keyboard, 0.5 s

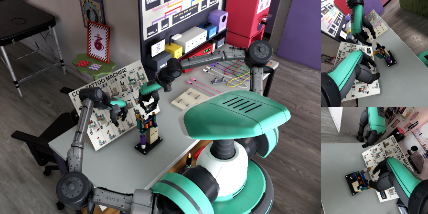R -54 811 961, -1 100 1, -100 -1 8, 14, tips 15 26 124, 16 67 126, 7 43 74, -10 40 65, -21 39 60. L -168 810 867, 0 100 0, -60 0 -80, 10, tips 15 -29 125, 15 -65 125, 6 -43 74, -10 -40 66, -22 -39 60. Base. Camera 1950, 0 65 76, 100 0 0

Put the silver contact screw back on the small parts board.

R> a19 s21 q16 j1 L> x1
